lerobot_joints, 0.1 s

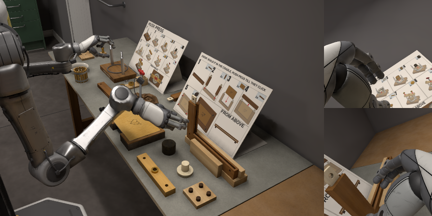R joints 2 12 -17 113 -45 -76 131, 594 -343 152, 87 -1 -50, -1 -100 0, 56, tips 13 15 134, 26 87 135, 7 87 135, -11 44 71. L joints -7 37 -20 119 -53 -22 82, 570 266 216, 83 -12 -55, -54 8 -84, 39, tips 14 -23 134, 26 -78 135, 6 -79 135, -11 -43 71. Torso joints 829. Base. Camera 60 -1129 791, 43 73 -53, 86 -51 0
{"right_j1.pos": 1.9, "right_j2.pos": 12.1, "right_j3.pos": -17.2, "right_j4.pos": 112.8, "right_j5.pos": -45.0, "right_j6.pos": -75.9, "right_j7.pos": 131.3, "right_grip.pos": 54, "right_thumb_x.pos": 12.8, "right_thumb_y.pos": 14.9, "right_thumb_z.pos": 133.8, "right_index_x.pos": 25.9, "right_index_y.pos": 86.8, "right_index_z.pos": 135.4, "right_middle_x.pos": 6.9, "right_middle_y.pos": 86.9, "right_middle_z.pos": 135.4, "right_ring_x.pos": -10.8, "right_ring_y.pos": 43.6, "right_ring_z.pos": 70.9, "left_j1.pos": -7.0, "left_j2.pos": 36.6, "left_j3.pos": -20.2, "left_j4.pos": 119.3, "left_j5.pos": -52.9, "left_j6.pos": -22.1, "left_j7.pos": 82.1, "left_grip.pos": 38, "left_thumb_x.pos": 14.1, "left_thumb_y.pos": -23.0, "left_thumb_z.pos": 133.8, "left_index_x.pos": 25.9, "left_index_y.pos": -78.3, "left_index_z.pos": 134.9, "left_middle_x.pos": 6.5, "left_middle_y.pos": -78.5, "left_middle_z.pos": 135.1, "left_ring_x.pos": -10.8, "left_ring_y.pos": -43.3, "left_ring_z.pos": 71.1, "t1.pos": 828.9, "forward.pos": 0.0, "left.pos": 0.0, "turn_left.pos": 0.0}

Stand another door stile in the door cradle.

{"right_j1.pos": 2.1, "right_j2.pos": 12.3, "right_j3.pos": -17.4, "right_j4.pos": 113.0, "right_j5.pos": -44.6, "right_j6.pos": -76.6, "right_j7.pos": 130.0, "right_grip.pos": 54, "right_thumb_x.pos": 12.3, "right_thumb_y.pos": 14.4, "right_thumb_z.pos": 133.8, "right_index_x.pos": 25.9, "right_index_y.pos": 87.2, "right_index_z.pos": 135.4, "right_middle_x.pos": 7.4, "right_middle_y.pos": 87.4, "right_middle_z.pos": 135.4, "right_ring_x.pos": -10.8, "right_ring_y.pos": 43.6, "right_ring_z.pos": 70.2, "left_j1.pos": -7.0, "left_j2.pos": 36.6, "left_j3.pos": -20.2, "left_j4.pos": 119.3, "left_j5.pos": -52.9, "left_j6.pos": -22.1, "left_j7.pos": 82.1, "left_grip.pos": 38, "left_thumb_x.pos": 14.2, "left_thumb_y.pos": -22.6, "left_thumb_z.pos": 133.9, "left_index_x.pos": 25.9, "left_index_y.pos": -78.5, "left_index_z.pos": 135.0, "left_middle_x.pos": 6.5, "left_middle_y.pos": -78.7, "left_middle_z.pos": 135.2, "left_ring_x.pos": -10.6, "left_ring_y.pos": -42.8, "left_ring_z.pos": 71.0, "t1.pos": 828.9, "forward.pos": 0.1, "left.pos": 0.2, "turn_left.pos": 0.0}
